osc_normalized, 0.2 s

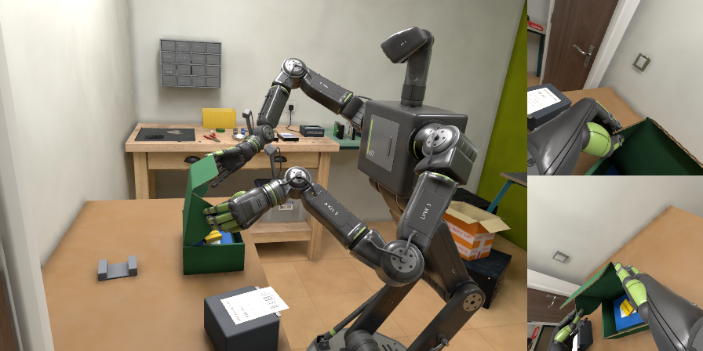R 556 -34 217, 15 97 -21, 90 -22 -37, 29, tips 56 104 74, 26 143 96, 4 153 102, -19 145 97, -40 123 85. L 623 173 176, 79 -44 -43, -49 -87 1, 0, tips 16 -38 124, 22 -52 126, 4 -53 125, -12 -58 121, -28 -49 110. Base. Camera 680 984 547, -21 -93 -32, -98 20 5

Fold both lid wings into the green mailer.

[-0.014, 0.037, 0.006, 0.000, 0.000, 0.000, 0.39, 0.000, 0.000, 0.000, 0.000, 0.000, 0.000, 0.000, 0.000, 0.000, 0.008, 0.000, 0.005, 0.000, 0.000, 0.000, -0.015, -0.057, 0.002, -0.004, -0.003, 0.099, 1.00, 0.000, 0.000, 0.000, 0.000, 0.000, 0.000, -0.001, -0.009, 0.007, 0.000, 0.000, 0.000, 0.000, 0.000, 0.000, 0.000, 0.000, 0.000]
